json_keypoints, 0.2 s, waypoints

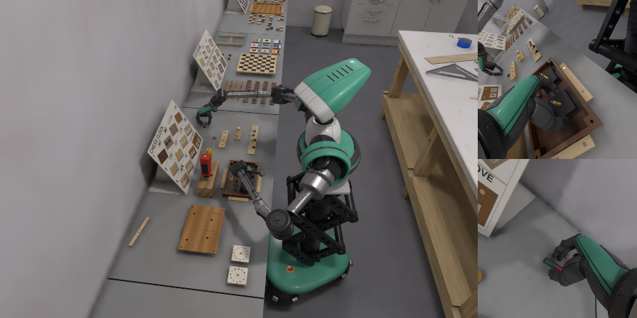R 639 -419 889, 0 -1 -100, 100 -6 0, 26, tips 15 26 125, 24 67 125, 7 67 125, -10 40 66, -22 39 60. L 360 67 899, 0 4 -100, 15 99 4, 51, tips 15 -13 124, 23 -80 125, 6 -79 125, -10 -43 56, -22 -42 51. Base. Camera 305 1241 2155, 6 -73 -68, -100 -8 1
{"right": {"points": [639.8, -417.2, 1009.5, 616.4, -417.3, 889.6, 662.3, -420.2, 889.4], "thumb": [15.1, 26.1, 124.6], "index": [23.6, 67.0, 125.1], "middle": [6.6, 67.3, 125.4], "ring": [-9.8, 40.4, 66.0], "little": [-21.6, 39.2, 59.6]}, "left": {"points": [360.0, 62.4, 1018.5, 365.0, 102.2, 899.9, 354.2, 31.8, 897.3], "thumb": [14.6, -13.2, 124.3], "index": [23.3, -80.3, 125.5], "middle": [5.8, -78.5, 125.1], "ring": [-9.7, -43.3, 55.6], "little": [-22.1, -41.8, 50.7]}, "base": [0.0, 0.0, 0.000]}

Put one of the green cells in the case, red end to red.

{"right": {"points": [639.8, -417.1, 1006.0, 616.6, -417.4, 886.1, 662.5, -420.3, 886.0], "thumb": [15.1, 26.4, 124.2], "index": [23.5, 67.5, 125.1], "middle": [6.6, 67.5, 125.4], "ring": [-9.8, 40.4, 66.1], "little": [-21.4, 39.3, 59.6]}, "left": {"points": [360.0, 62.4, 1018.7, 363.9, 94.8, 899.8, 355.4, 39.2, 897.7], "thumb": [16.0, -33.2, 121.2], "index": [22.5, -69.7, 124.4], "middle": [5.5, -69.1, 123.1], "ring": [-9.8, -43.5, 55.5], "little": [-21.8, -41.8, 50.6]}, "base": [-0.1, 0.0, 0.000]}
